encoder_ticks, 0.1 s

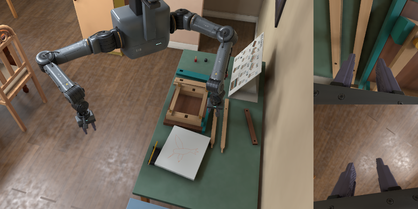R joints 105 94 -112 115 -80 -4 -71, 334 -501 172, 5 3 -100, 2 -100 -3, 42. L joints 100 22 -131 83 -67 19 -69, 497 239 110, -20 14 -97, -60 -80 0, 42. Torso joints 421. Base. Camera 1362 -541 1464, -60 27 -75, 44 90 -2
3238,3118,768,3353,1140,2006,1243,42,3190,2302,557,2995,1281,2266,1267,42,421,0,0,2048

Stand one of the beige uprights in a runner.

3227,3117,777,3351,1143,2006,1242,42,3139,2315,568,2952,1272,2234,1201,42,422,0,0,2048
